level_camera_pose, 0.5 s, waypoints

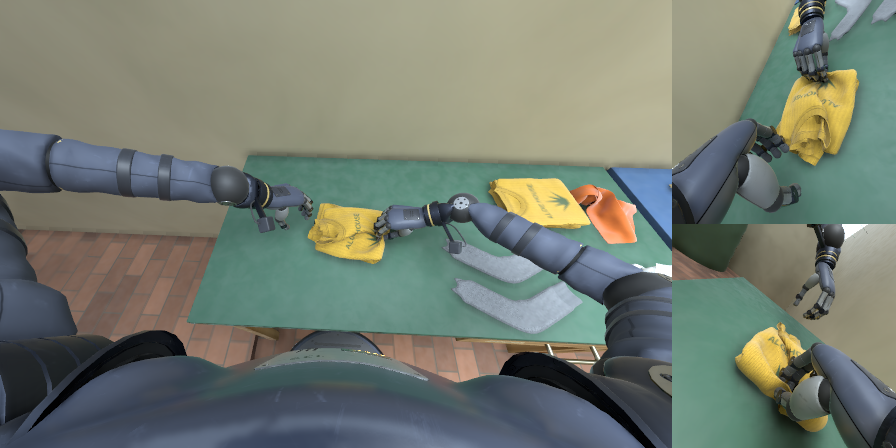R 141 587 321, -34 94 4, -94 -34 9, 0, tips 17 44 122, 21 60 126, 5 56 124, -13 53 122, -28 55 109. L -108 513 331, 0 100 -1, -80 0 -60, 44, tips 15 -17 124, 21 -76 125, 4 -76 125, -13 -77 121, -28 -79 109. Base. Head 3 58. Camera 1414, 0 85 53, 100 0 0
R535647330466594504406466509000t500500500i500500500m500500500r500500500l500500500 L473628333500600499420500440044t500500500i500500500m500500500r500500500l500500500 B500500500 E500500

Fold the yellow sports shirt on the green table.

R536647330466594504406466509014t498485502i500504499m499509501r500510500l500508500 Li500501500 E499500
